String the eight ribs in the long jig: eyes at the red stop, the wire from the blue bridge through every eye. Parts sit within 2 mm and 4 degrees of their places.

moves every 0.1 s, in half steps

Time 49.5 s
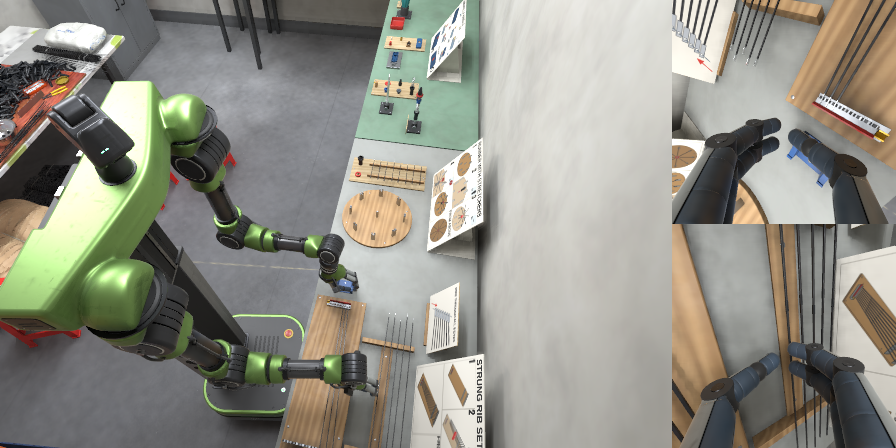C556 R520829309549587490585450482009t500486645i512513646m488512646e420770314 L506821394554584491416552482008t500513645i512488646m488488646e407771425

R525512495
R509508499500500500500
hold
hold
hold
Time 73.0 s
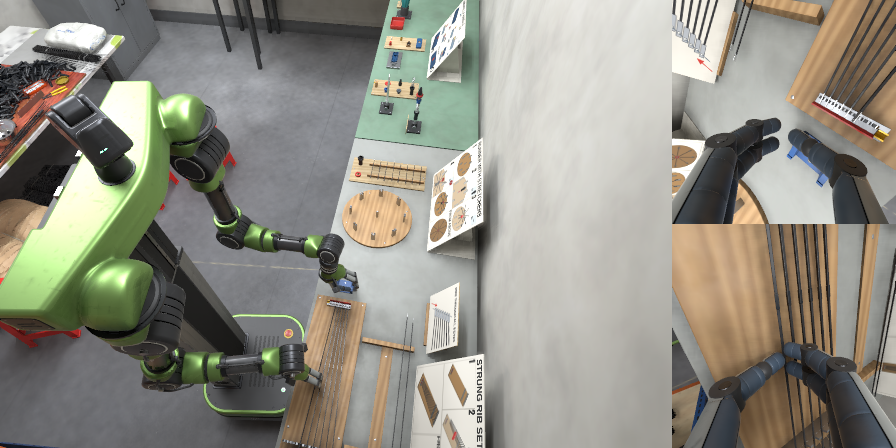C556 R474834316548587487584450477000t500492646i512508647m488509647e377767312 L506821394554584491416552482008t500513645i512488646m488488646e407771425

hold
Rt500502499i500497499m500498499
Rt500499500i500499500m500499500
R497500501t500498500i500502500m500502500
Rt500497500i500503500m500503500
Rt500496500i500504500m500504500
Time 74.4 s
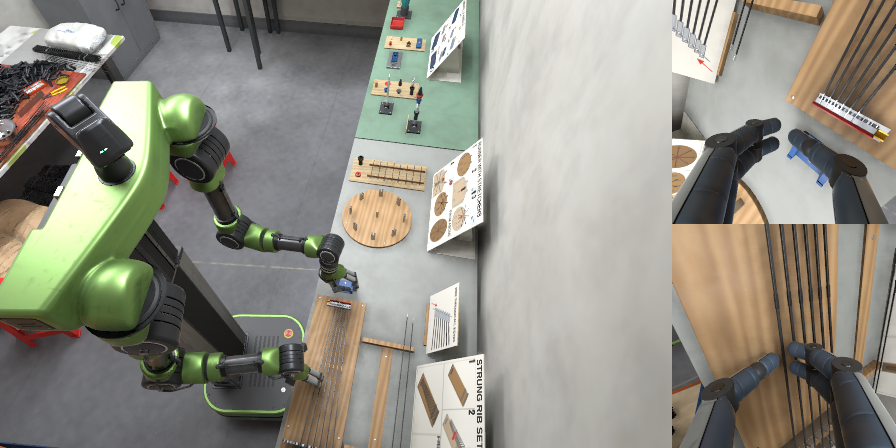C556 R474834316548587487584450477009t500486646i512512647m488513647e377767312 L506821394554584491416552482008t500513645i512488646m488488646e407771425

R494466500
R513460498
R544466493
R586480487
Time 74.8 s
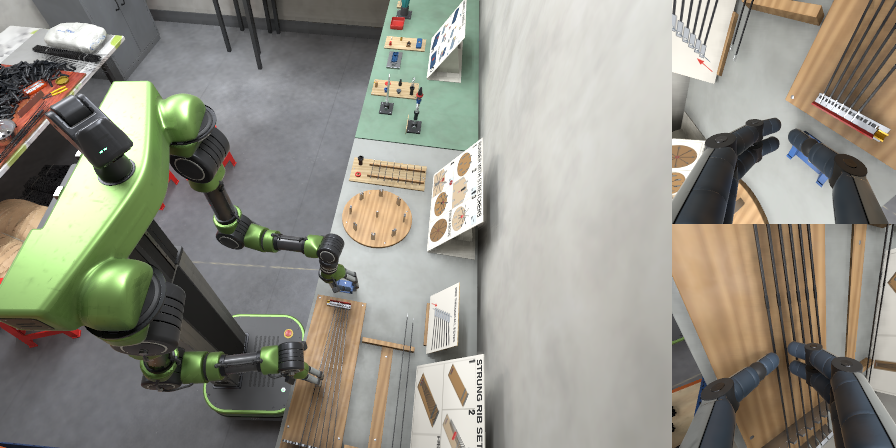C556 R476829316548587487584450477009t500486646i512512647m488512647e378767312 L506821394554584491417552482008t500513645i512488646m488488646e407771425

R617492483500498500500
R634498482500496500500
R641500480
R641500480500496500500
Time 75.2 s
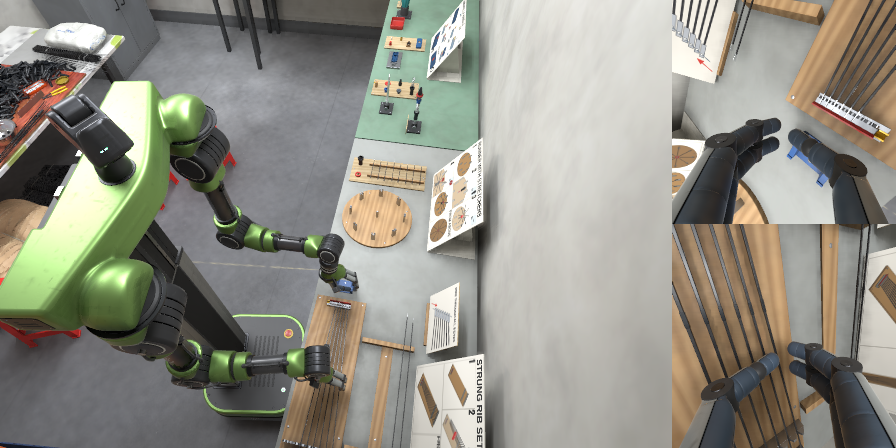C556 R496828313548587488584450479009t500486646i512512647m488512647e398771314 L506821394554584491416552482008t500513645i512488646m488488646e407771425

R641498480500496500500
R639498479
R639498479501496498500
R630500480499496497500
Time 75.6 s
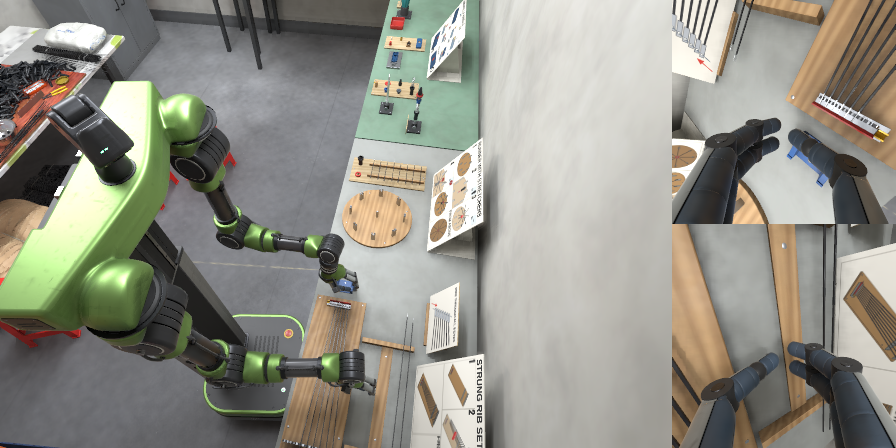C556 R520828309548587489585451480009t500486646i512512647m488512647e421770314 L506821394554584491416552482008t500513645i512488646m488488646e407771425

R616504484
R590508489
R557512491500498500500
R531512495
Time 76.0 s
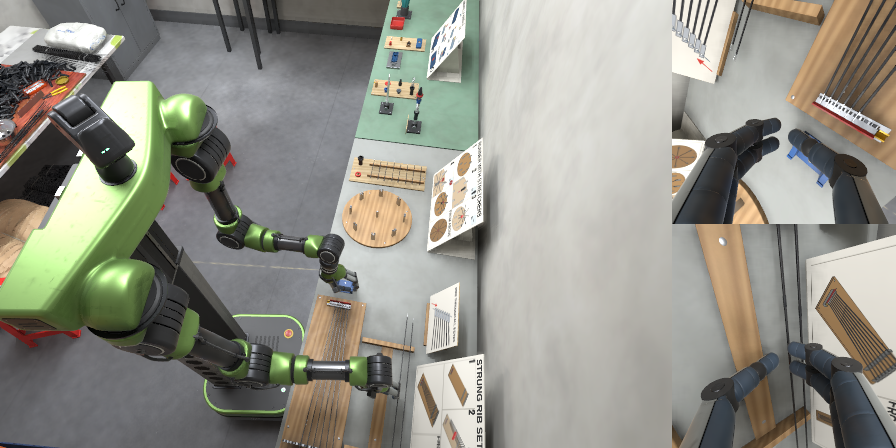C556 R537830307549587489585450482009t500486646i512512647m488512647e438766313 L506821394554584491416552482008t500513645i512488646m488488646e407771425

hold
hold
hold
hold
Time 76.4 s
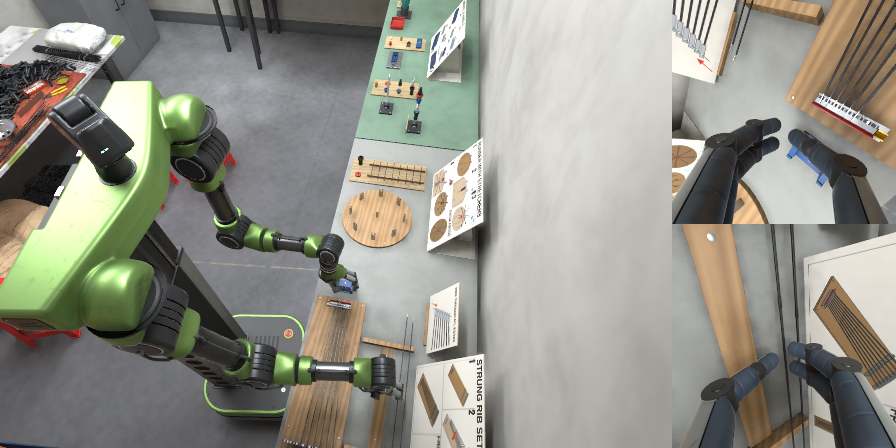C556 R538831306549587489585450482009t500486646i512512647m488512647e440765313 L506821394554584491416552482008t500513645i512488646m488488646e407771425

R505506506
R511516512
R518524516
R520528515
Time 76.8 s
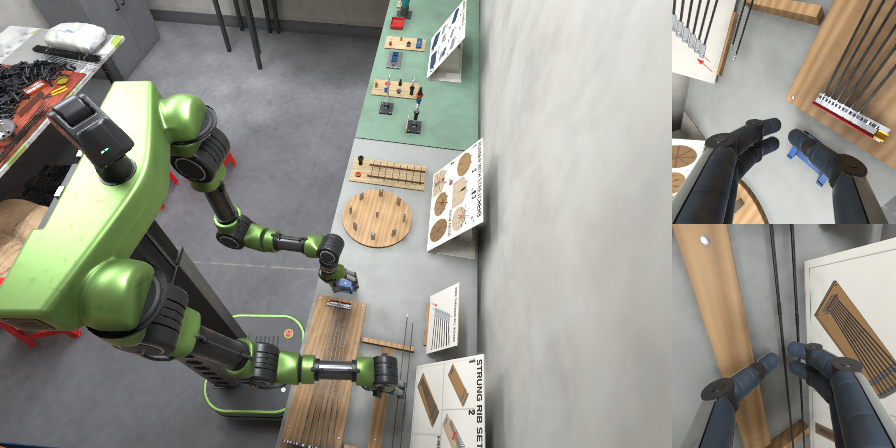C556 R540834308549587489585450482009t500486646i512512647m488512647e442764313 L506821394554584491416552482008t500513645i512488646m488488646e407771425

R516526509
R513520504
R506512502
hold
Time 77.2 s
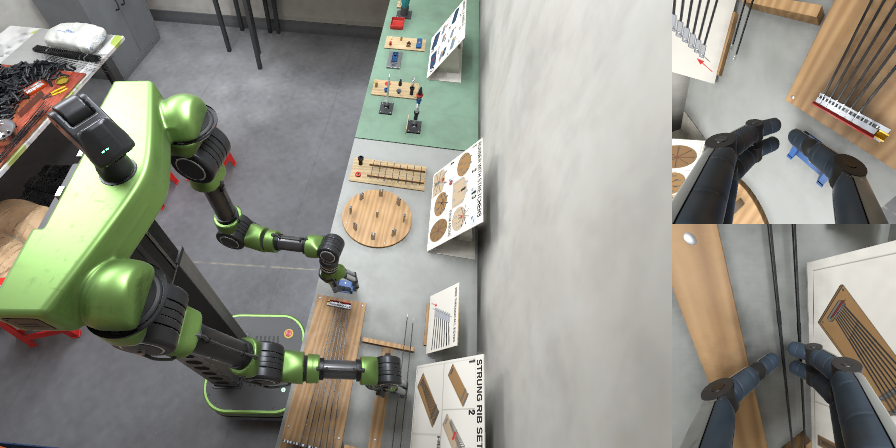C556 R543837309549587489585450482009t500486646i512512647m488512647e445763314 L506821394554584491416552482008t500513645i512488646m488488646e407771425

R498500499
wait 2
Rt500506500i500494500m500494500
hold
Rt500506500i500494500m500494500
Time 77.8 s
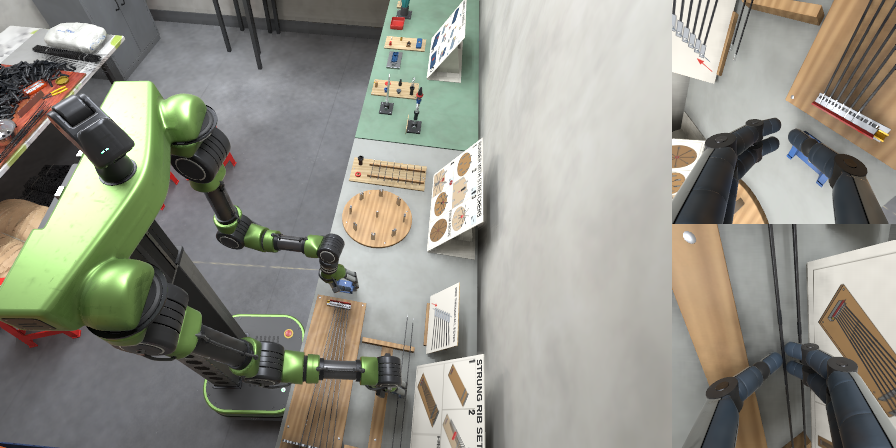C556 R543837309549587489585450482001t500490646i512509647m488509647e446763313 L506821394554584491416552482008t500513645i512488646m488488646e407771425

Rt500502499i500498499m500498499
Rt500504498i500497498m500497498
Rt500505497i500497498m500497498
Ri500496498m500496498
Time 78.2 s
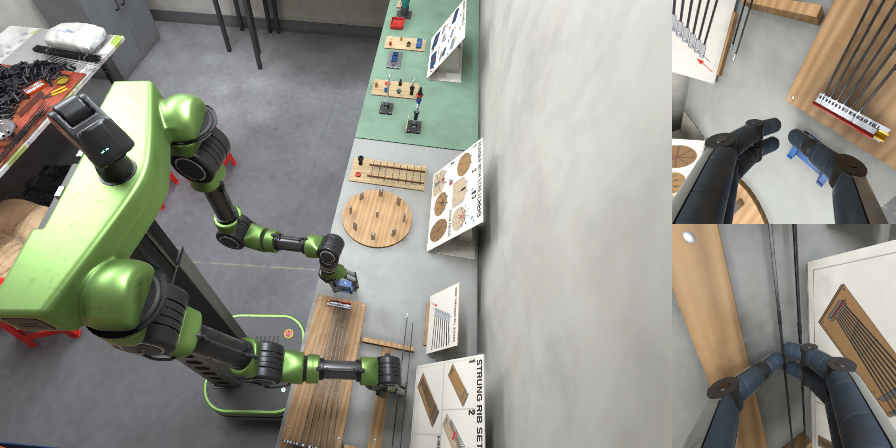C556 R543837309549587489585450482000t500491645i512508647m488508647e446763313 L506821394554584491416552482008t500513645i512488646m488488646e407771425

Rt500505498
hold
Ri500496499
hold
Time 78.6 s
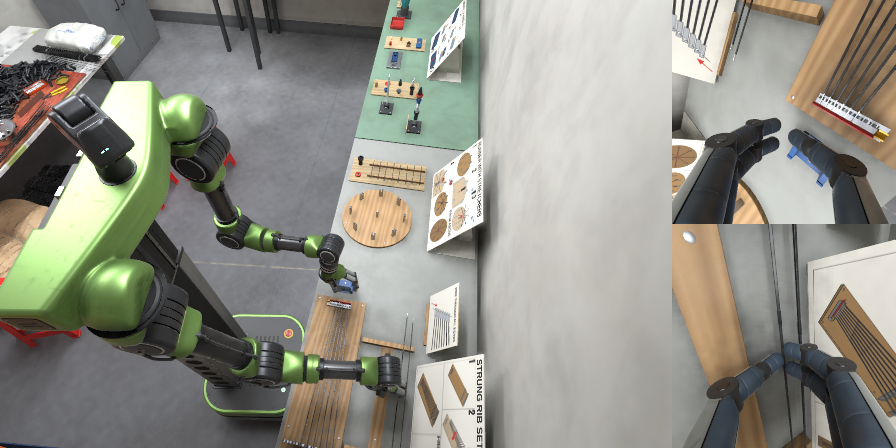C556 R543837309549587489585450482000t500491645i512508647m488508646e446763313 L506821394554584491416552482008t500513645i512488646m488488646e407771425

hold
R499482502
R495464503
R475448505
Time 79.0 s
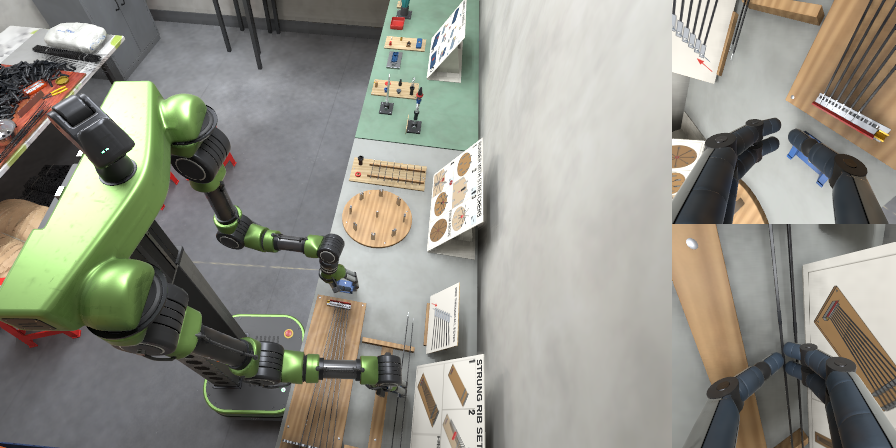C556 R543834309549587489585450482000t500491645i512508647m488508646e445763314 L506821394554584491416552482008t500513645i512488646m488488646e407771425

R449444507
R414458513500502500500
R386476516
R366492518500504500500
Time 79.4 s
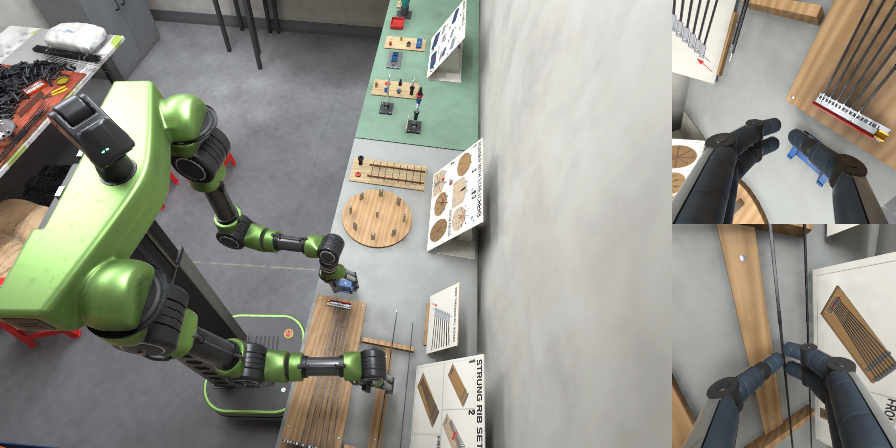C556 R529828311549587489585450481000t500491645i512508647m488508646e433768314 L506821394554584491416552482008t500513645i512488646m488488646e407771425

R358498518
R355500519500504500500
R355500519
R358500518500504500500
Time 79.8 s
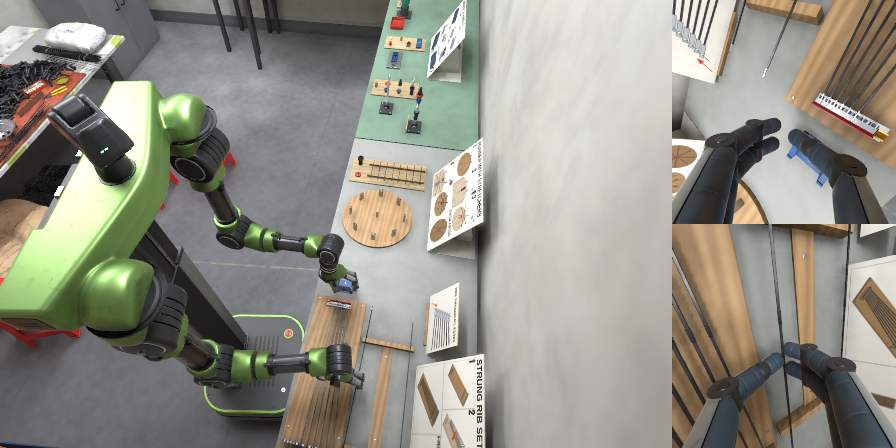C556 R505828314549587488584450480000t500491645i512508647m488508646e410771315 L506821394554584491416552482008t500513645i512488646m488488646e407771425

R358498518
R360498518
R362500517500502500500
R376502515500502500500
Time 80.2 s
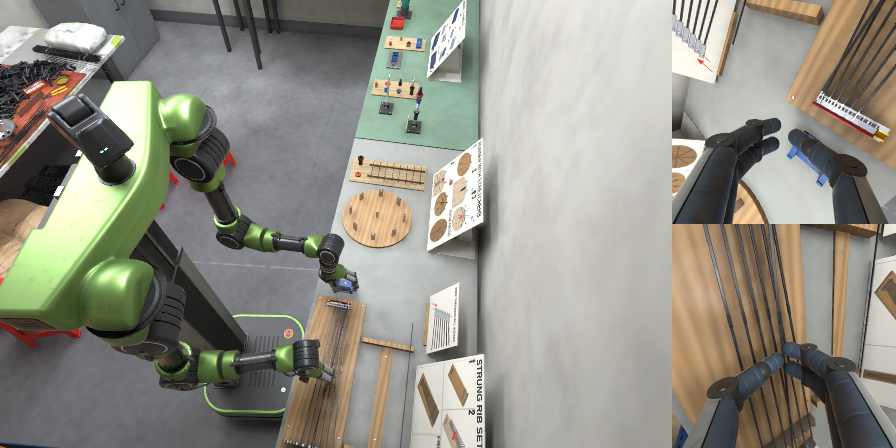C556 R483828317548587487584450479000t500491645i512508647m488508646e387769313 L506821394554584491416552482008t500513645i512488646m488488646e407771425

R395504513500504500500
R426508510
R454514506
R478512503
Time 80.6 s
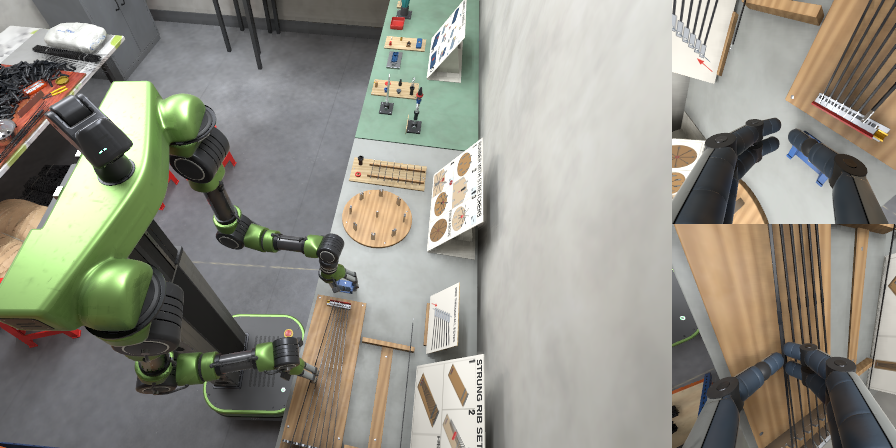C556 R471829319548587486583450477000t500491645i512508647m488508646e374766310 L506821394554584491416552482008t500513645i512488646m488488646e407771425

hold
hold
R497500501
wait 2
R501506503502498501500
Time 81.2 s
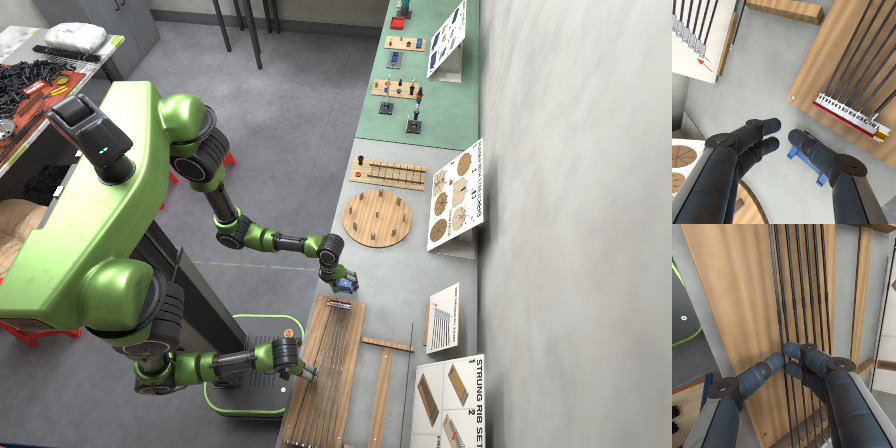C556 R470830319548587487584450477000t500491645i512508647m488508646e373765309 L506821394554584491416552482008t500513645i512488646m488488646e407771425

R506512506
R508516509503498499500
R508518509
R503518505
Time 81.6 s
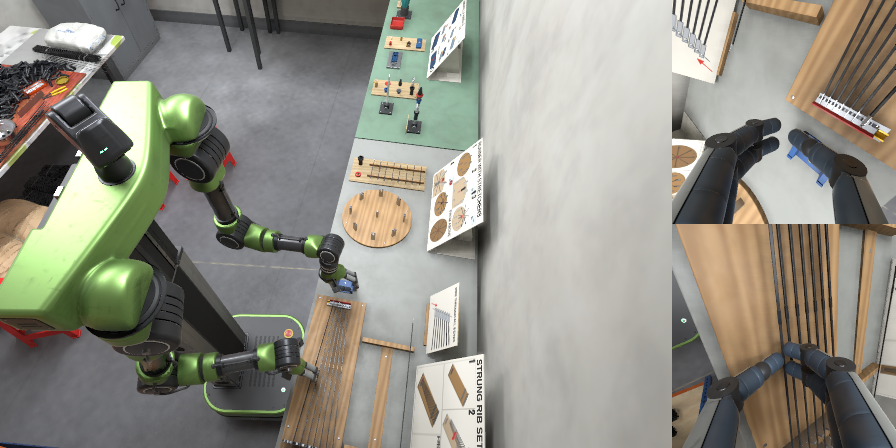C556 R472833320549587488584450478000t500491645i512508647m488508646e375766309 L506821394554584491416552482008t500513645i512488646m488488646e407771425

R501516503
R498510499
hold
hold
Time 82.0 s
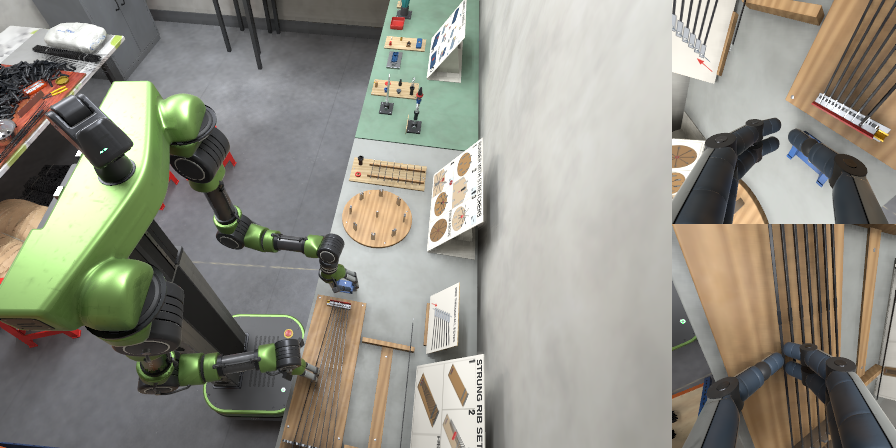C556 R472835320549587488584450478000t500491645i512508647m488508647e375766309 L506821394554584491416552482008t500513645i512488646m488488646e407771425

hold
Rt500504499m500497500
Rt500501500i500499500m500499500
R497500501t500499500i500501500m500501500
Rt500498500i500502500m500502500
Rt500497499i500504499m500504499
Rt500497500i500504500
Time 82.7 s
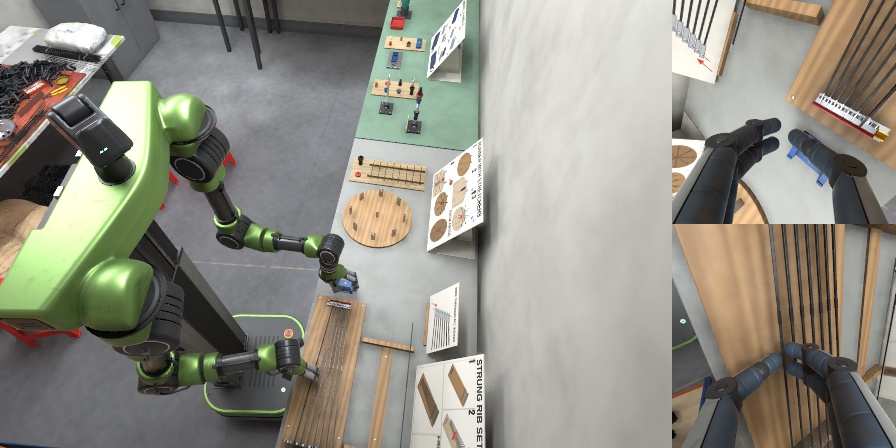C556 R472835320549587488584450478003t500489646i512510647m488510647e375766309 L506821394554584491416552482008t500513645i512488646m488488646e407771425

hold
Ri500502500
hold
Ri500502500
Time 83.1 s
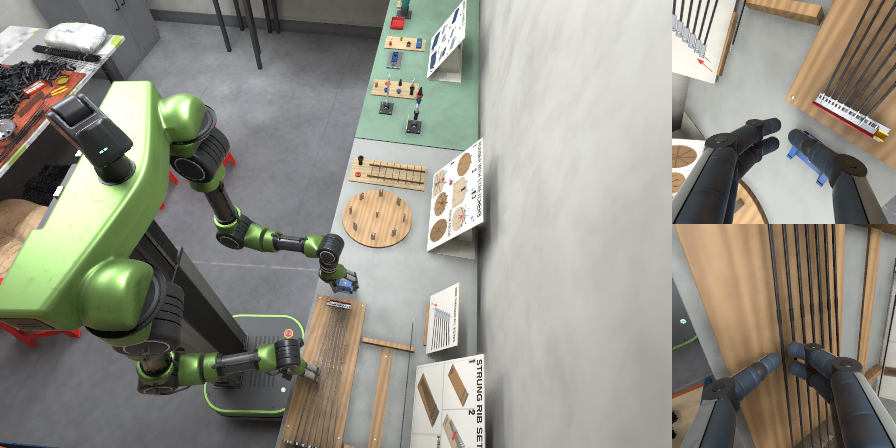C556 R472835321549587488584450478008t500487646i512512646m488512646e375766309 L506821394554584491416552482008t500513645i512488646m488488646e407771425

R498496499
R497492501
R496486501
R493472502
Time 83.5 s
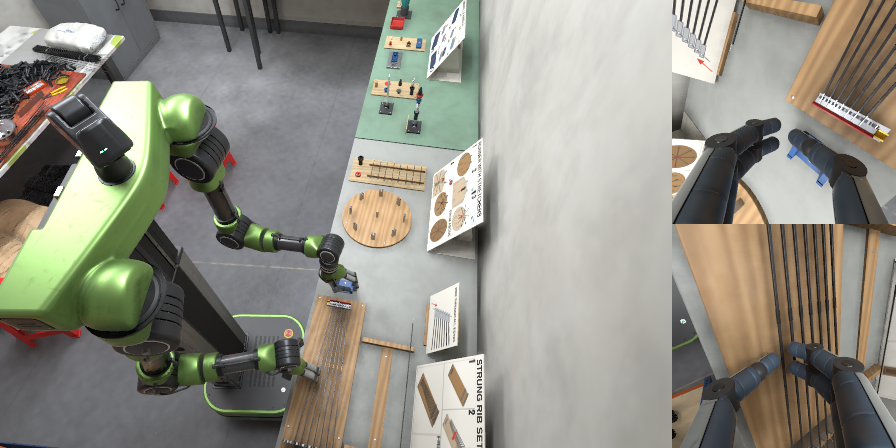C556 R471834321549587488584450478008t500487646i512513647m488512646e375766309 L506821394554584491416552482008t500513645i512488646m488488646e407771425

R498462499i500499500
R527462494
R562472488
R598484481500498500500
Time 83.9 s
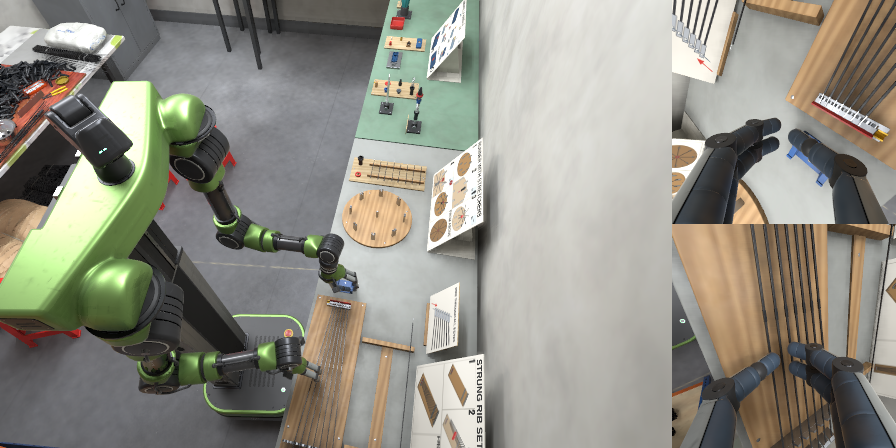C556 R475828320549586488584450478008t500487646i512512646m488512646e377767310 L505821394554584491417552482008t500513645i512488646m488488646e407771425

R621494475
R633498471
R636500470500498500500
R636500470498496499500
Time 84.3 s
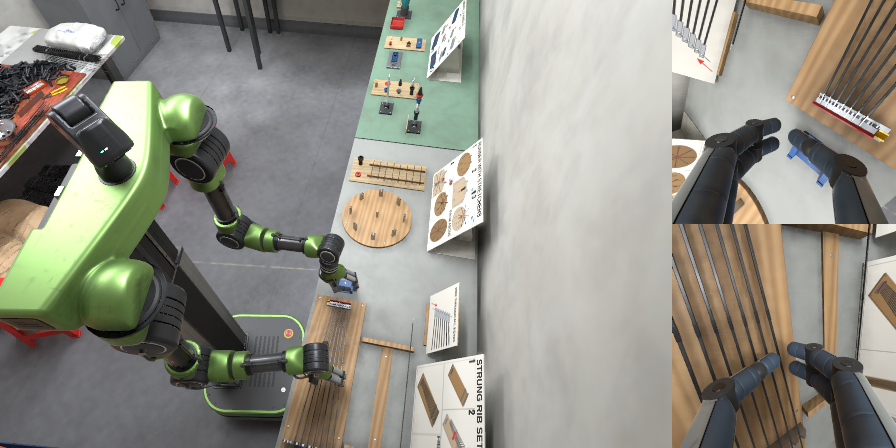C556 R496828315549587489584450478008t500487646i512512646m488512646e397771314 L506821394554584491416552482008t500513645i512488646m488488646e407771425

R635500472
R635498472498496499500
R635498472
R633498471
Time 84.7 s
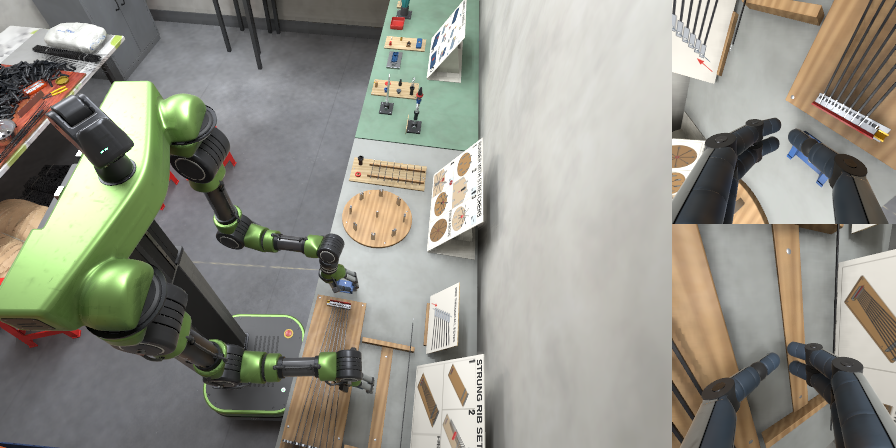C556 R518828310549587490584450481008t500487646i512512646m488512646e419770314 L506821394554584491416552482008t500513645i512488646m488488646e407771425

R629500470498498499500
R615502474
R597504478
R567510486500498500500
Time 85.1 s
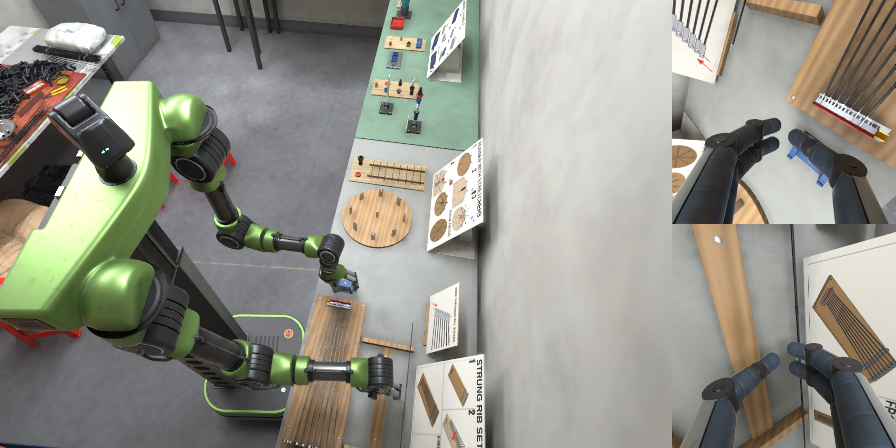C556 R538829306549587489585450482008t500487646i512512646m488512646e440765313 L506821394554584491416552482008t500513645i512488646m488488646e407771425

R540512492
R518510497
hold
R500500500
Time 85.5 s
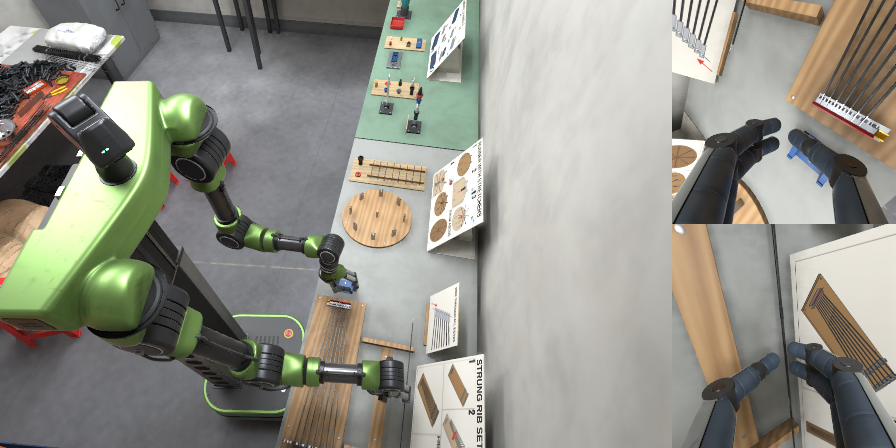C556 R544831304549587490585450482008t500487646i512512646m488512646e446763312 L506821394554584491416552482008t500513645i512488646m488488646e407771425

hold
hold
R507514492
R513528485
R517536485
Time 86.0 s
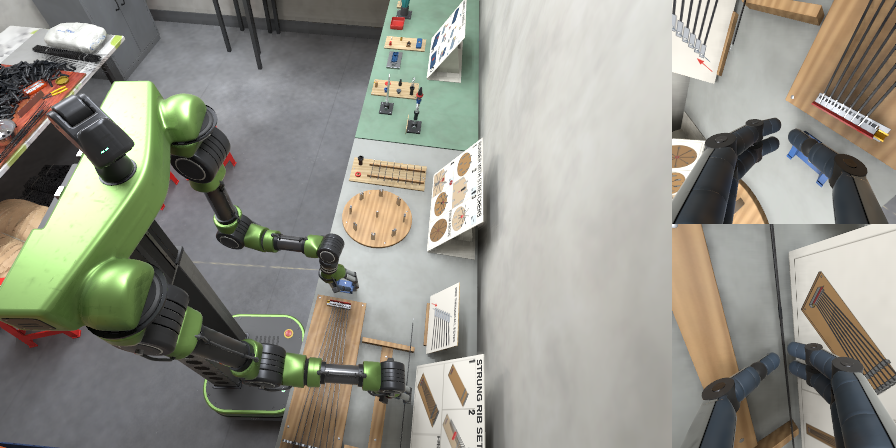C556 R545833304549587490585450482008t500487646i512512646m488512646e447762312 L506821394554584491416552482008t500513645i512488646m488488646e407771425

R516532488
R513520493
hold
R500502500
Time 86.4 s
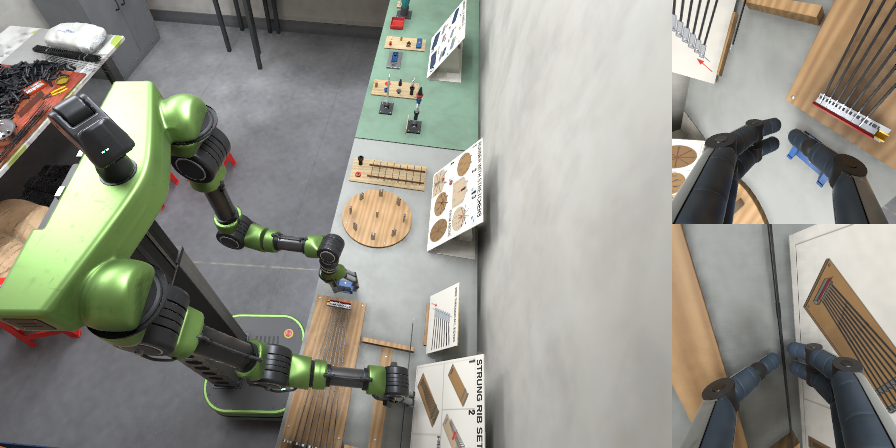C556 R547837302549587490585450482008t500487646i512512646m488512646e451760311 L506821394554584491416552482008t500513645i512488646m488488646e407771425

hold
hold
Rt500506500i500495500m500496501
hold
Rt500506500i500495500m500496500
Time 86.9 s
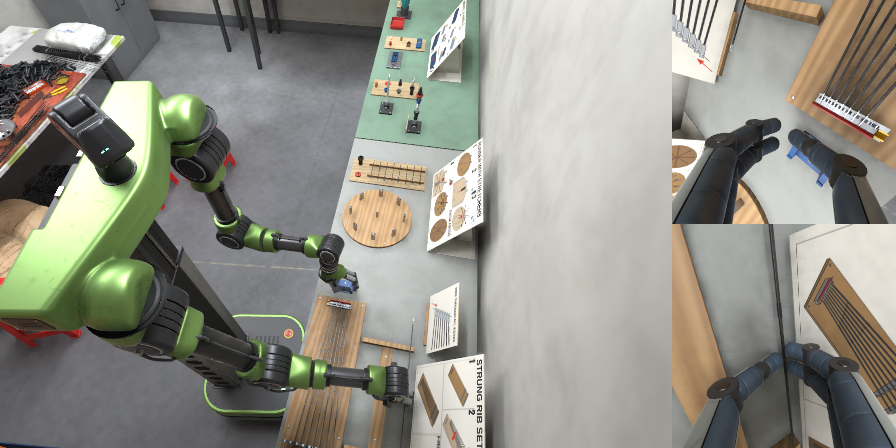C556 R547837302549587490585450482002t500491646i512509647m488510647e451760311 L506821394554584491416552482008t500513645i512488646m488488646e407771425

Rt500501500i500499500m500494500
Rt500504498i500497499m500497499
Rt500505497i500496498m500497498
hold
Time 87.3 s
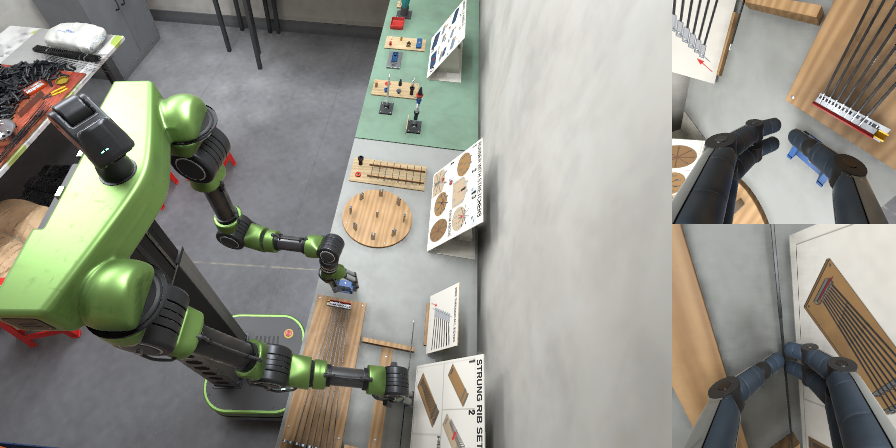C556 R547837302549587490585450482000t500492645i512509647m488508647e451760311 L506821394554584491416552482008t500513645i512488646m488488646e407771425

Rt500506498i500495498m500496498
hold
hold
R497482501
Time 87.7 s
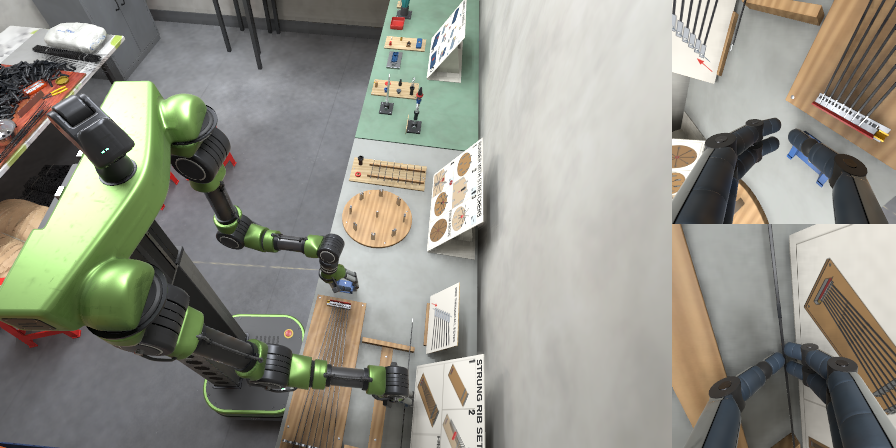C556 R547837302549587490585450482000t500492646i512508647m488509647e451760311 L506821394554584491416552482008t500513645i512488646m488488646e407771425

R494464500
R477446505
R455442509500502500500
R419456518
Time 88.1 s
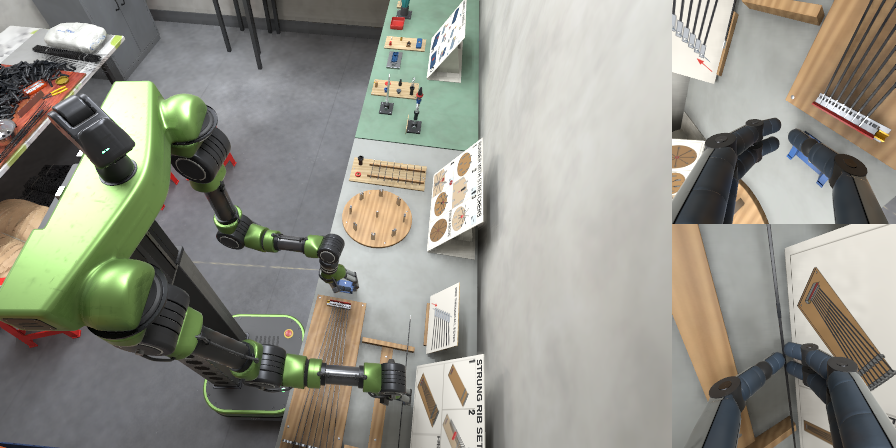C556 R543830303549587490585450482000t500492646i512508647m488509647e446762311 L506821394554584491416552482008t500513645i512488646m488488646e407771425

R390476524500504500500
R369492528
R363498530500504500500
R363500530500504500500
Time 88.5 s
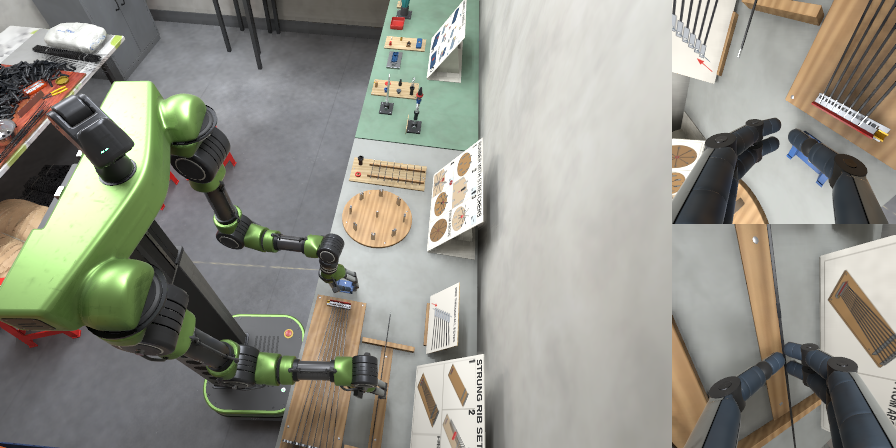C556 R523828307549587489584450480000t500492646i512508647m488509647e427769314 L506821394554584491416552482008t500513645i512488646m488488646e407771425

R363500530500504500500
R363500530500504500500
R363498530500504500500
R361498529500504500500
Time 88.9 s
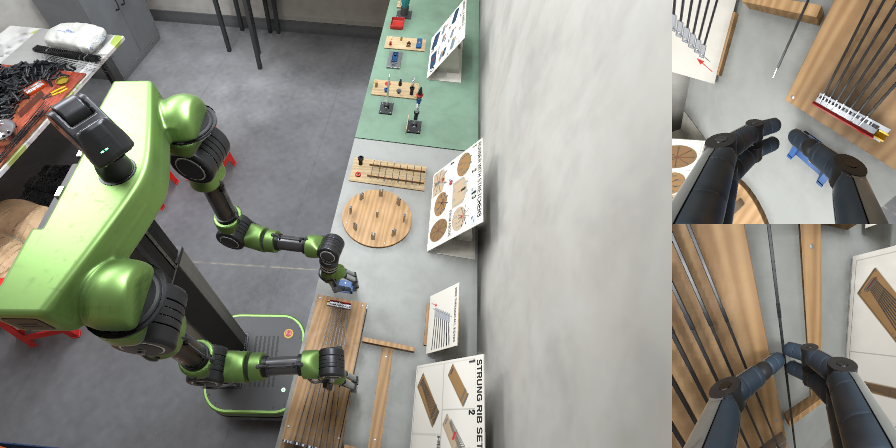C556 R501828312548587487584450478000t500492646i512508647m488509647e405771314 L506821394554584491416552482008t500513645i512488646m488488646e407771425

R361500529500504500500
R363500528500504500500
R368500527500504500500
R381500525500504500500
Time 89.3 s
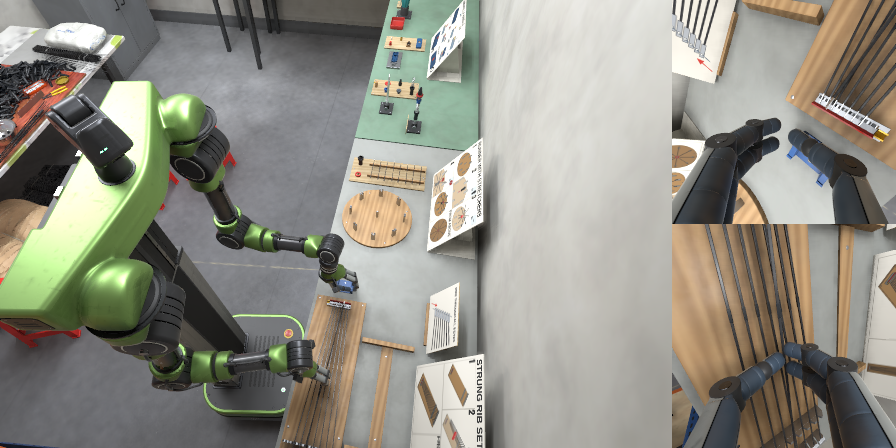C556 R478828317548586486583450477000t500492646i512508647m488509647e383768312 L506821394554584491416552482008t500513645i512488646m488488646e407771425

R399504520
R430510516
R455514509
R479512506
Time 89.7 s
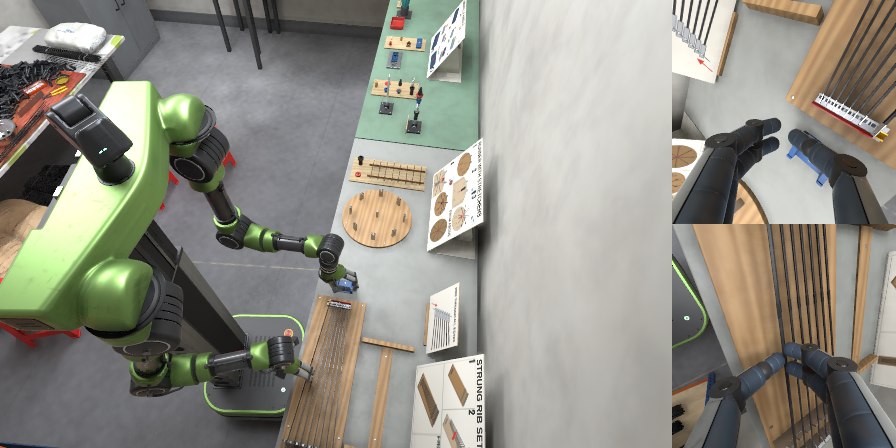C556 R467829320548586486583450476000t500492646i512508647m488509647e371764308 L506821394554584491416552482008t500513645i512488646m488488646e407771425

hold
hold
R498500499
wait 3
R502506501502502501500
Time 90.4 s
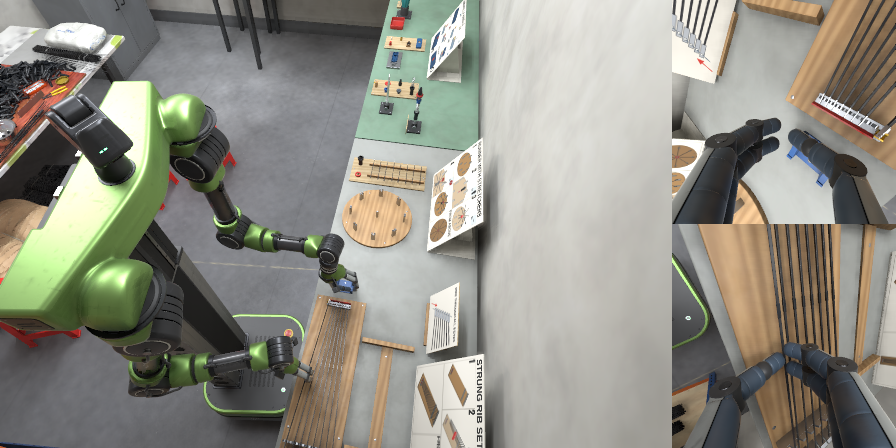C556 R466830320548587486583450476000t500492646i512508647m488509647e370764308 L506821394554584491416552482008t500513645i512488646m488488646e407771425

R504512501
R504518499503502499500
R503520499503502499500
R500518500
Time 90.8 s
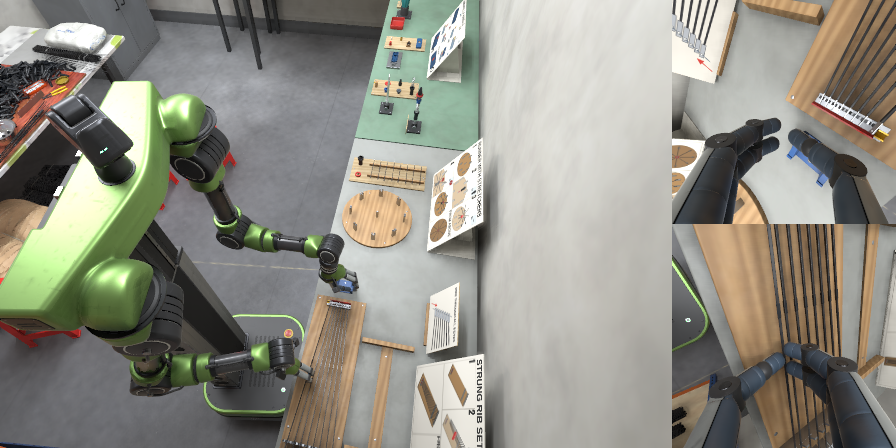C556 R467832320548587486583450474000t500492646i512508647m488509647e371764308 L506821394554584491416552482008t500513645i512488646m488488646e407771425

R500516500
hold
hold
hold
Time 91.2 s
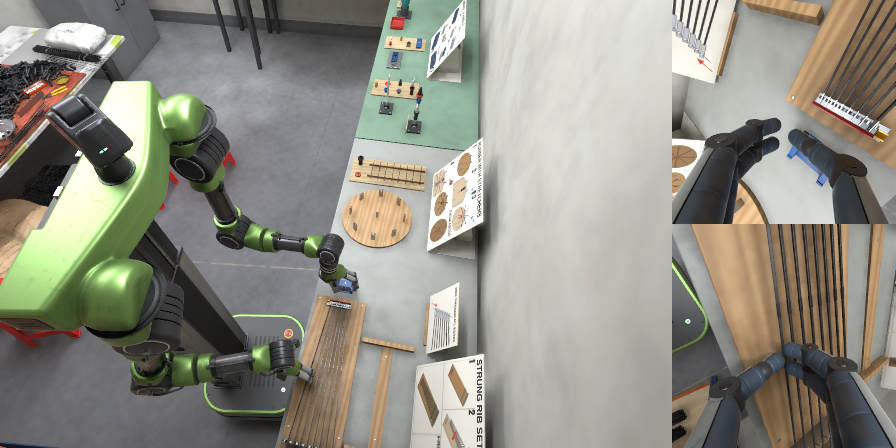C556 R467835320548587487583450474000t500492646i512508647m488509647e371764309 L506821394554584491416552482008t500513645i512488646m488488646e407771425

hold
Rt500503499i500498499m500498499 L497500503501506498500
Rt500499500i500499500m500499500 L496502505499514497500
Rt500498500i500502500m500502500 L494504511499526496500
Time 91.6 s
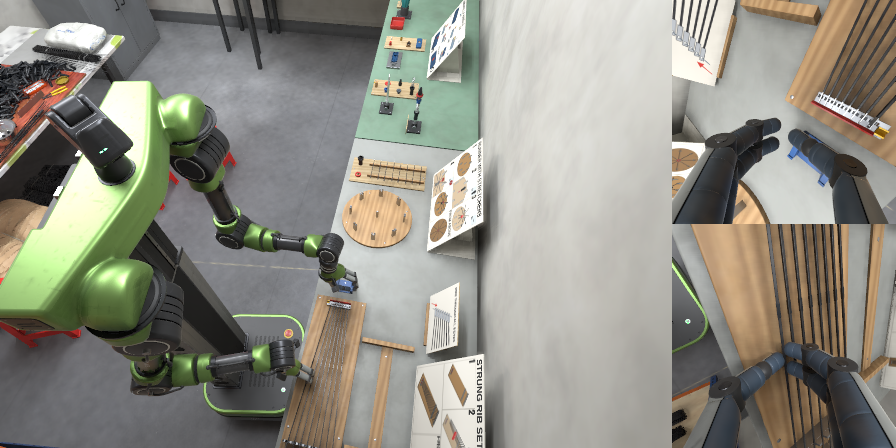C556 R467835320548587487583450474001t500491646i512509647m488509647e371764309 L505821394554583488416553485008t500513645i512488646m488488646e407771425

R497498501t500497500i500503500m500503500 L495504515498536493500
R496494501t500496500i500504500m500504500 L493506521499544491500
R495486503i500504500m500504500 L493506521499548489500
R493472502t500497500i500501500m500501500 L493506521499550489500
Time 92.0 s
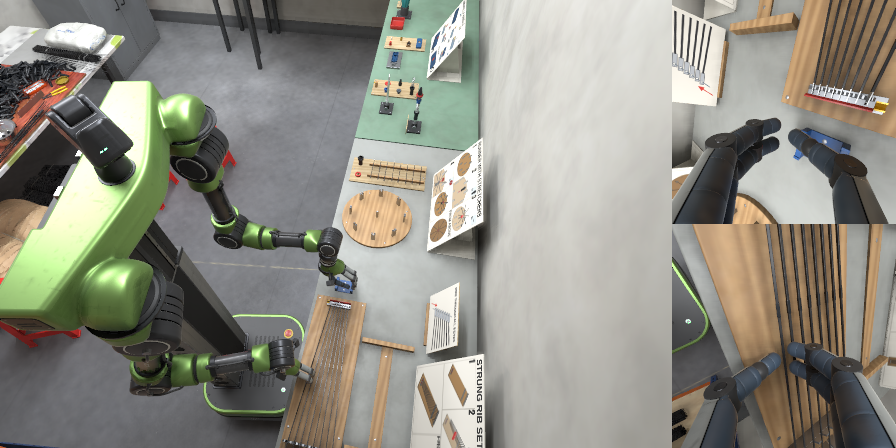C556 R467833320548587487583450474008t500488646i512513647m488513647e371764308 L505822397554580474418557505008t500513645i512488646m488488646e405771426

R494460505 L493506521499550491500
R502452520505494497500 L493506521499550491500
R512454542510488495500 L495506522499550491500
R519466567516478488500 L496506520499550491500
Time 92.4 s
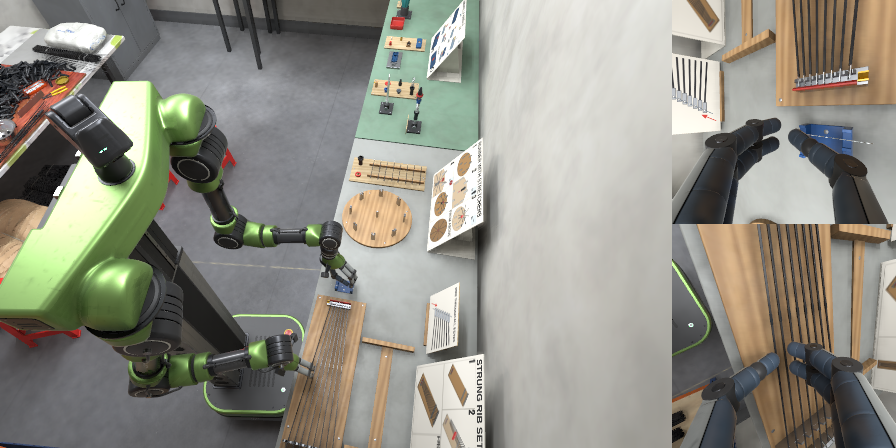C556 R468826324550586491583450475009t500486646i512512647m488513647e370764307 L504823400548577458426561527008t500513645i512488646m488488646e404771425

R521478584521472486500 L496506520499550491500
R518488590526466483500 L496508520499548491500
R515492586528466484500 L496506520499548489500
R510494574529464482500 L496506520499548489500
